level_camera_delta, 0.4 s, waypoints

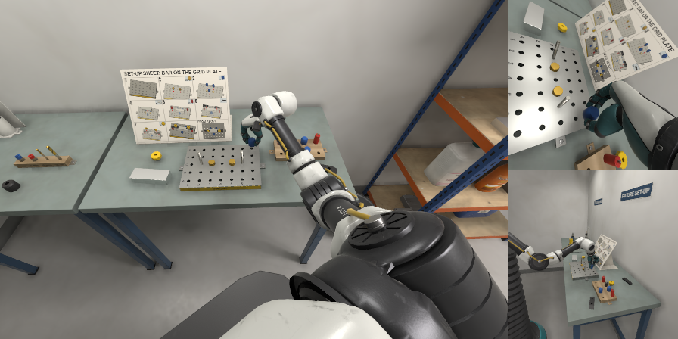R -10 578 616, 0 100 -1, -80 0 60, 21, tips 15 28 124, 24 63 126, 6 64 125, -10 41 57, -22 41 52. Base. Head -35 50. Camera 679, 0 77 63, 100 0 0

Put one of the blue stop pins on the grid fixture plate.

R380504492501492500485t502514496i498492498m501494498r500502499l500501499 B500500500
